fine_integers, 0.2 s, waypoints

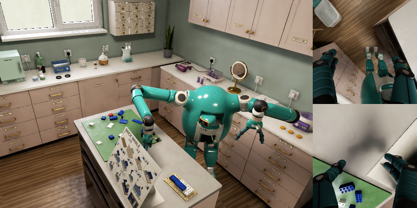R 378 -436 84, 3 0 -100, 96 -28 3, 92, tips 0 -55 145, 12 54 147, -12 54 147. L 399 183 266, 0 -1 -100, 0 -100 1, 126, tips 0 75 145, 12 -74 147, -12 -74 147. Base. Camera 1511 -339 1105, -86 -4 -50, -8 100 5
37759,-43640,8390,24995,18676,323,9177,0,-5496,14544,1152,5379,14657,-1152,5404,14669,39886,18330,26602,31357,6,4,12610,0,7514,14545,1151,-7403,14656,-1151,-7403,14656,0,0,0

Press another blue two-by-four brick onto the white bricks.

33446,-48071,8374,24088,19975,235,9198,0,-5519,14540,1152,5414,14654,-1152,5364,14628,39929,18345,26528,31368,7,-2,12610,0,7514,14545,1152,-7403,14656,-1152,-7403,14656,-2,1,0
